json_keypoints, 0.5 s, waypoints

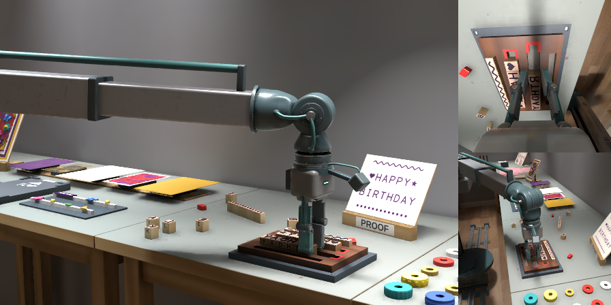R 454 -904 43, 0 0 -100, -100 0 0, 26. Base. Camera -551 -1499 381, 78 61 -15, 61 -79 0
{"arm": {"points": [453.7, -904.5, 162.7, 476.5, -904.4, 42.7, 430.7, -904.3, 42.7]}, "base": [0.0, 0.0, 0.000]}

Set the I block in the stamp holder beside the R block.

{"arm": {"points": [454.1, -901.3, 223.1, 476.8, -901.2, 103.1, 431.0, -901.1, 103.1]}, "base": [0.0, -1.5, 0.000]}
